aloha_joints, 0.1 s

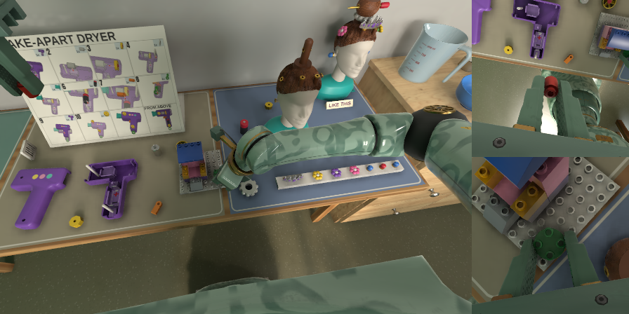R joints 71 30 -95 113 62 -69 56, 432 -9 32, 28 40 -88, 82 -57 0, 31. L joints 120 52 -85 110 157 -132 107, 440 245 355, 0 0 -100, -3 -100 0, 14. Torso joints 285. Base. Head -9 57. Camera 156 -11 546, 53 -8 -84, -15 -99 0
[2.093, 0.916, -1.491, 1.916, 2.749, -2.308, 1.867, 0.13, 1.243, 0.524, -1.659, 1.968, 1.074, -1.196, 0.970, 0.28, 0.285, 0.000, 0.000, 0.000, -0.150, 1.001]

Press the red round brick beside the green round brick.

[2.090, 0.915, -1.491, 1.909, 2.747, -2.309, 1.863, 0.00, 1.230, 0.509, -1.667, 1.934, 1.068, -1.186, 0.956, 0.19, 0.284, 0.000, 0.000, 0.000, -0.150, 1.001]
